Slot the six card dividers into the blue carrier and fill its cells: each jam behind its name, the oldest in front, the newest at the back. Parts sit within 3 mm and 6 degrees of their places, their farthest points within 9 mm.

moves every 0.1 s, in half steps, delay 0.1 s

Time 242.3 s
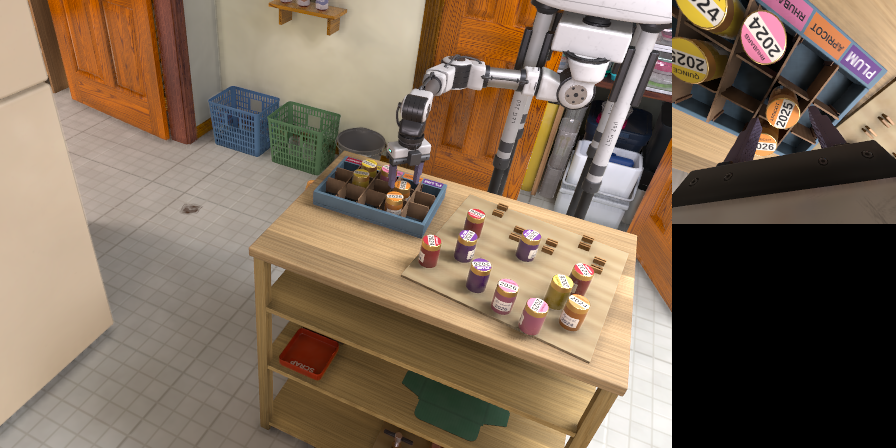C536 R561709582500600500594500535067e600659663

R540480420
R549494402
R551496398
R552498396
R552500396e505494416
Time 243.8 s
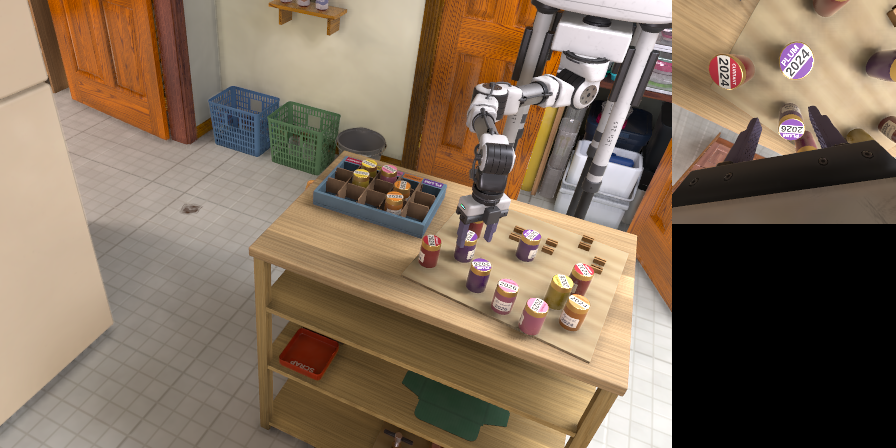C536 R598706509500600501594500535067e615654596

R520518458
R510518478
R503514493
hold
hold
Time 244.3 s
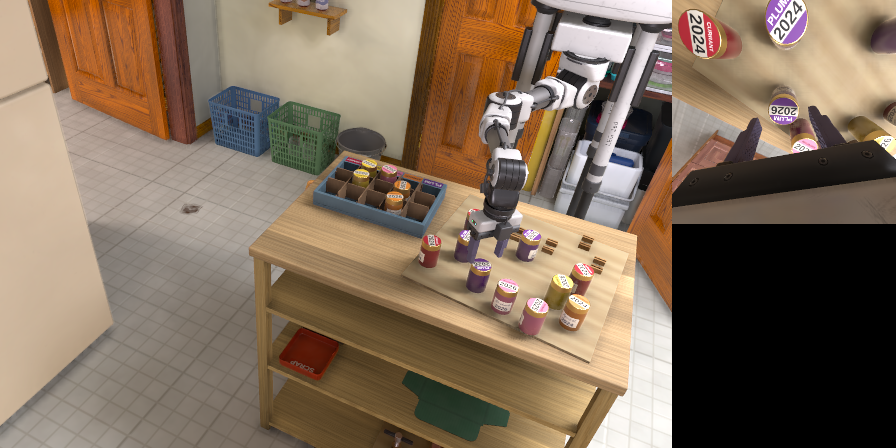C536 R601709503500600501594500535067e620656590

hold
R500524500
R500548500
R500552500
R500536500
R500518500
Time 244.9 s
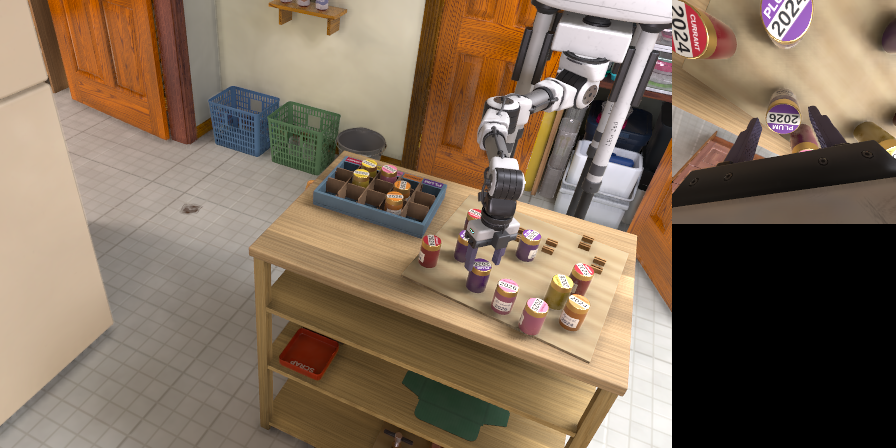C536 R600717503500600501594500535067e619661591

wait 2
R500500500500500500460
R502498501500500500460
R502498501500500500460
R500500500
hold
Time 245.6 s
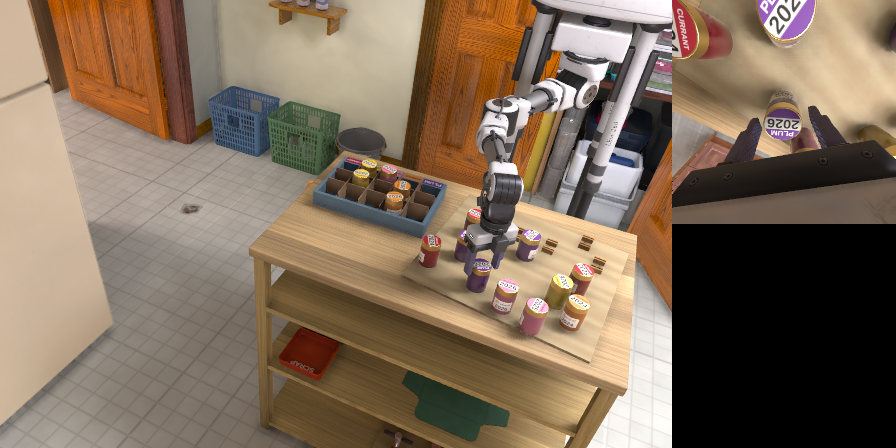C536 R600719503500600500594500535067e619661591

hold
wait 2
R500500500500500500460
R500500500500500500490
R500496500500500500490
R500484500500500500490
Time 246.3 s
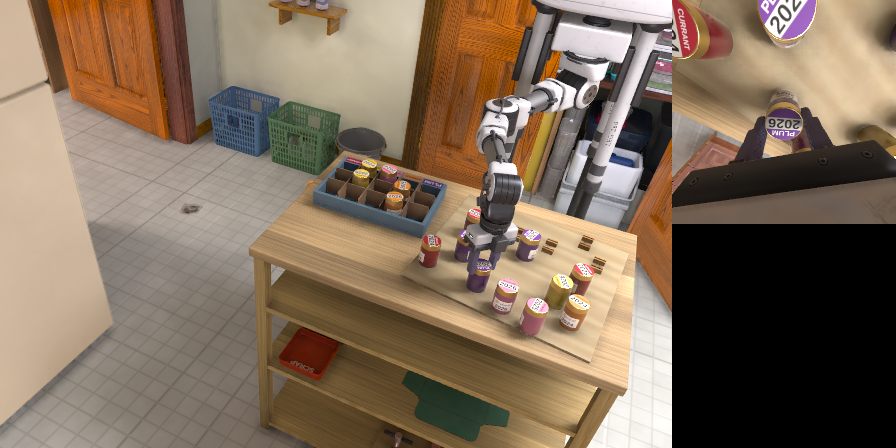C536 R600719503500600500594500535048e619661591

R498462504
R491432518e487462518
R481408535e477448534
R471402552e470448550
R465408565e465456559
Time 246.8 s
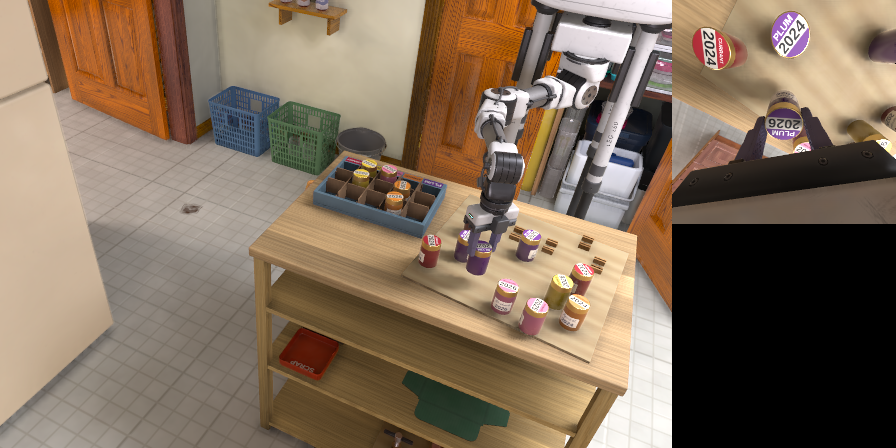C536 R597702509499600500594501535048e615653597

R456436583e458472575
R448464595e455488589
R444484604e456496597
R443490606e463496597
R443492606e470496596
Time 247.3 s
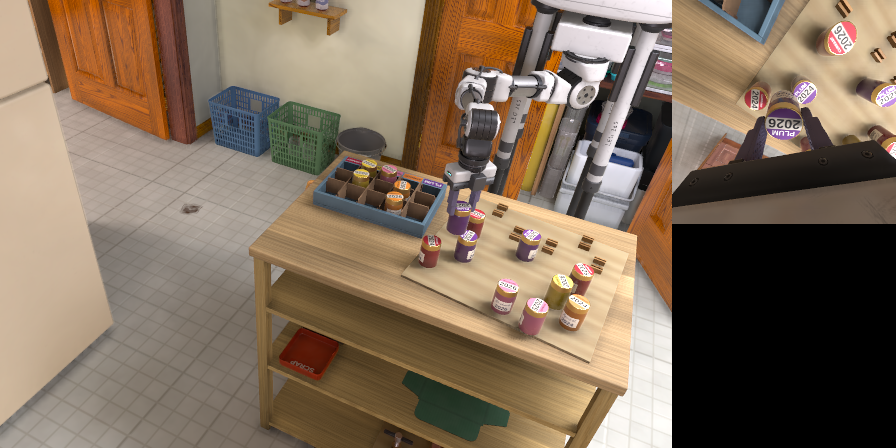C536 R585693532499600500594501535048e605649619

R443492606e476500597
R444492604e482500593
R447494603e487504589
R453504589e493504576
R463512569
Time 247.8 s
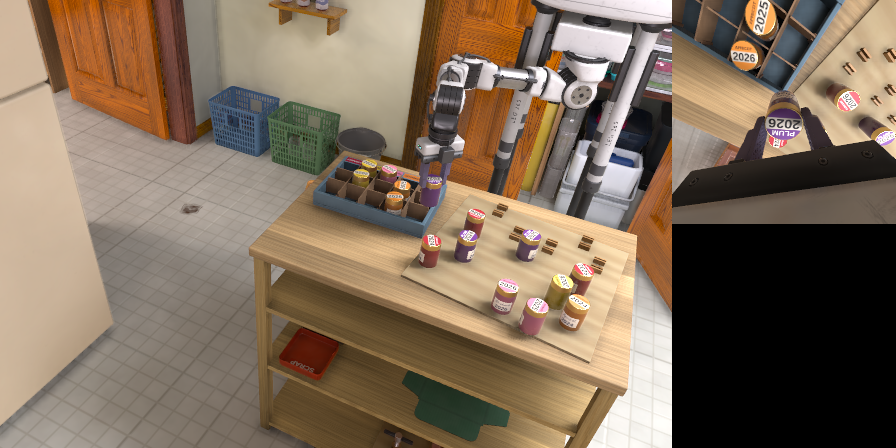C536 R571692558499600500594501535048e600649642

R478520542
R488520521
R497514507
R500504500
hold
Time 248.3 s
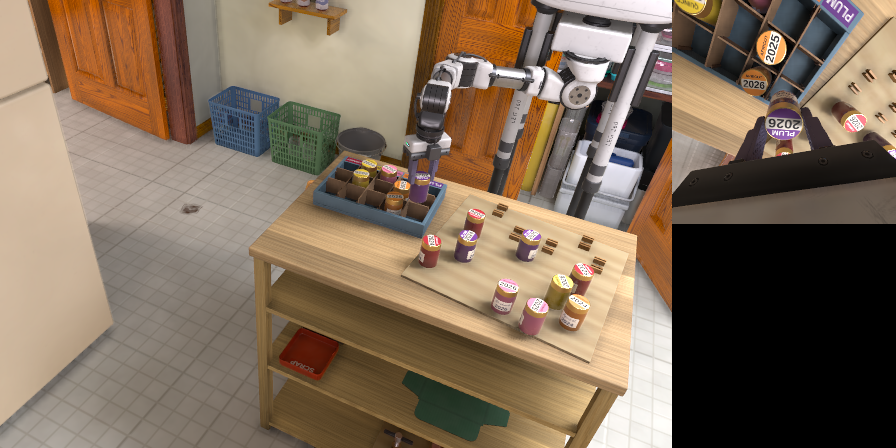C536 R568696563500600500594500535048e600651646

hold
R500522500
R500548500
R500574500e498536508
R500580500e497538505
R500574500e499532506
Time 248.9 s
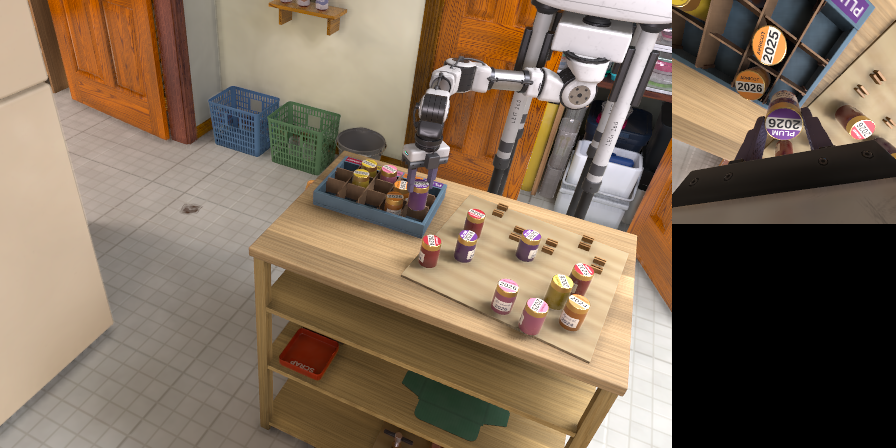C536 R568707563499600501594500535048e599658647

R502560501
R500536500
R499518502500500500519
hold
hold
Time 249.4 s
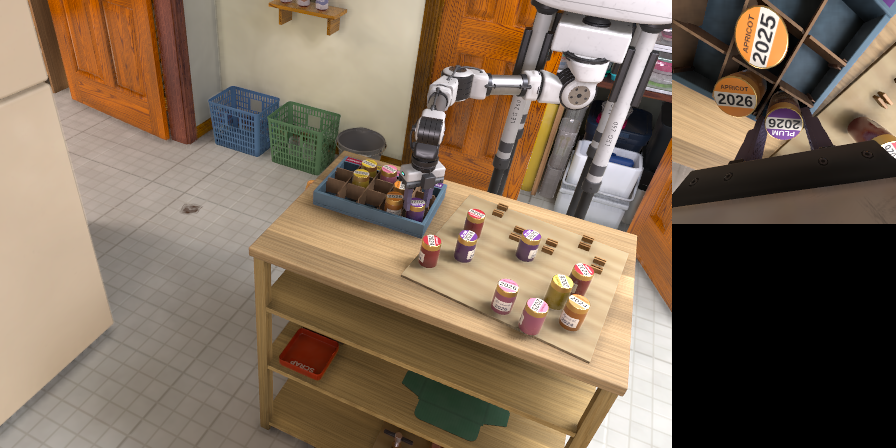C536 R568718563500600500594500535048e599662648

hold
hold
hold
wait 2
R501486498
R503470499
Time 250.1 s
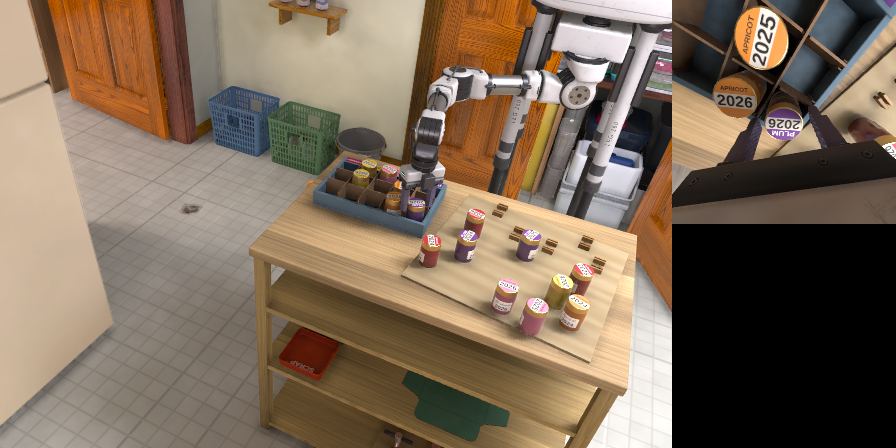C536 R568718563500600500594500535067e599662648

R512450494
R527444491
R555456477e500474491
R580478467e501484489
R599494460e501494485
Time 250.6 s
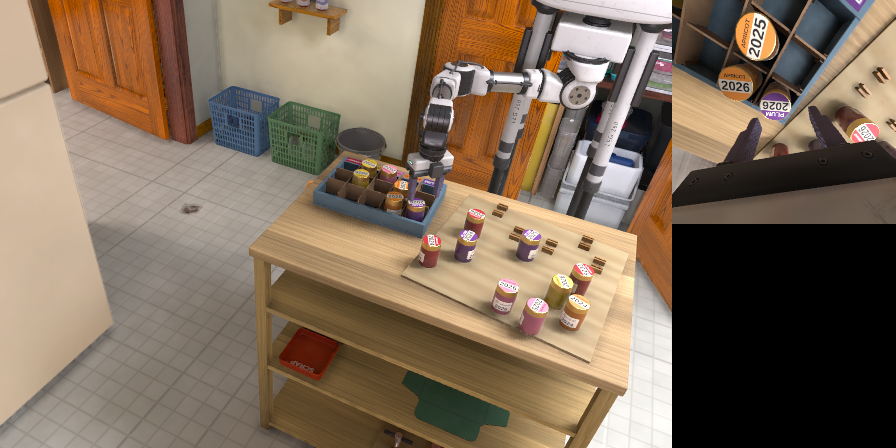C536 R575707560499600500594500535067e599657646

R604498459e500500476
R605498457e501502470
R605498457e503500461
R607498458e504498460
R605498457e505498452
